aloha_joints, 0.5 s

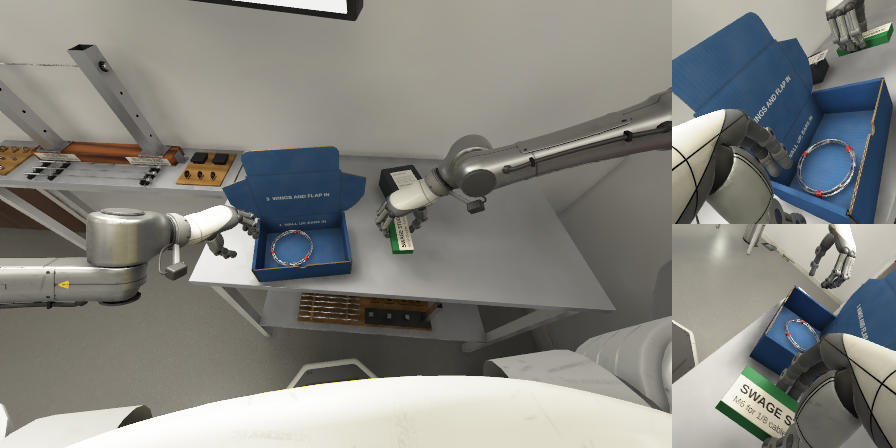R joints 91 78 -112 135 96 -25 -24, 463 -209 899, 0 -5 -100, 7 100 -5, 45, tips 13 18 134, 25 80 136, 6 80 135, -11 79 131. L joints 60 84 -97 144 7 -34 74, 454 182 917, 10 -14 -99, -73 66 -17, 48, tips 13 -18 134, 25 -83 135, 7 -83 135, -11 -84 132. Torso joints 708. Base. Head -6 53. Camera 128 -8 1398, 60 -7 -80, -11 -99 0
[1.047, 1.465, -1.687, 2.519, 0.119, -0.590, 1.300, 0.47, 0.013, -0.018, 0.134, 0.025, -0.083, 0.135, 0.007, -0.083, 0.135, -0.011, -0.084, 0.132, 1.593, 1.357, -1.960, 2.352, 1.669, -0.444, -0.425, 0.44, 0.013, 0.018, 0.134, 0.025, 0.080, 0.136, 0.006, 0.080, 0.135, -0.011, 0.079, 0.131, 0.708, 0.000, 0.000, 0.000, -0.109, 0.923]

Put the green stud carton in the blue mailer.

[1.042, 1.465, -1.686, 2.517, 0.114, -0.588, 1.302, 0.46, 0.014, -0.018, 0.134, 0.025, -0.082, 0.135, 0.006, -0.083, 0.135, -0.011, -0.083, 0.132, 1.586, 1.057, -1.885, 2.292, 1.360, -0.461, 0.020, 0.30, 0.013, 0.033, 0.132, 0.024, 0.071, 0.134, 0.006, 0.076, 0.135, -0.011, 0.076, 0.131, 0.709, 0.000, 0.000, 0.000, -0.109, 0.923]
